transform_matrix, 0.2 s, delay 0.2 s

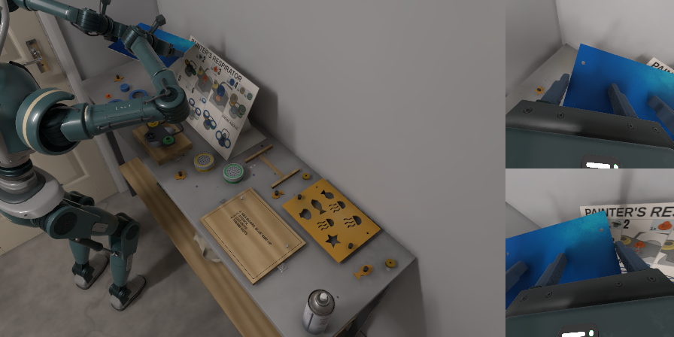R 558 -210 287, 77 6 -63, -1 -100 -10, 90. L 560 -31 297, 77 2 -63, 2 -100 0, 72. Base. Camera -356 -1050 1049, 56 31 -77, 48 -88 0
right matrix: 0.637 -0.006 0.771 0.558 -0.078 -0.995 0.057 -0.210 0.767 -0.097 -0.634 0.287; gripper: 0.090
left matrix: 0.633 0.023 0.774 0.560 0.016 -1.000 0.016 -0.031 0.774 0.003 -0.633 0.297; gripper: 0.072
base: 0.000 0.000 0.000

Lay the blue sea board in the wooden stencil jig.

right matrix: 0.637 0.011 0.771 0.557 -0.076 -0.994 0.077 -0.205 0.767 -0.107 -0.632 0.289; gripper: 0.088
left matrix: 0.635 0.012 0.772 0.558 0.021 -1.000 -0.002 -0.036 0.772 0.017 -0.636 0.298; gripper: 0.070
base: -0.003 -0.005 -0.005
